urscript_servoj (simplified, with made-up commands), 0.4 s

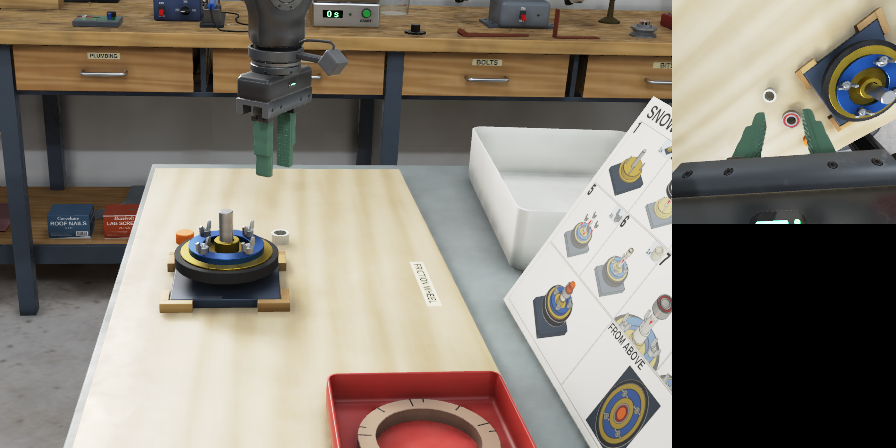R joints -19 37 75 0 68 50, 588 112 136, 0 0 -100, -52 -85 0, 41. Torso joints 436. Base. Camera 581 -1016 500, 7 93 -37, 100 -7 4
servoj([-0.3300, 0.6462, 1.3041, -0.0026, 1.1930, 0.8765])
rq_move(160)
set_torso([0.436])
set_base([0.000, 0.000, 0.0000])

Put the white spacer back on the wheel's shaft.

servoj([-0.3667, 0.7458, 1.3117, -0.0043, 1.0878, 0.3663])
set_base([0.000, 0.000, -0.0002])
